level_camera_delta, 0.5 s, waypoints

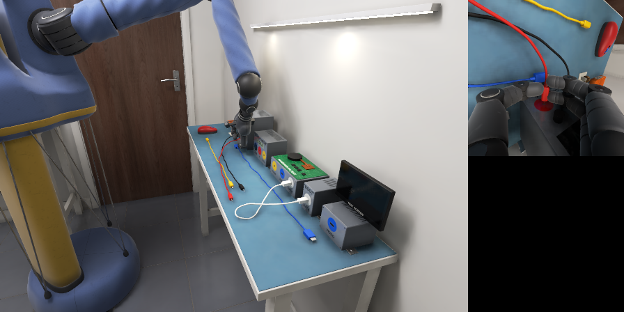R 22 449 1157, -14 82 56, -23 -58 78, 4, tips 0 -15 158, 15 9 159, -15 13 160. Base. Camera 491, 0 42 91, 100 0 0

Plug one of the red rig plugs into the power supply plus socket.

R510500502500500500496t500521485i500484490m500481489 B500500500
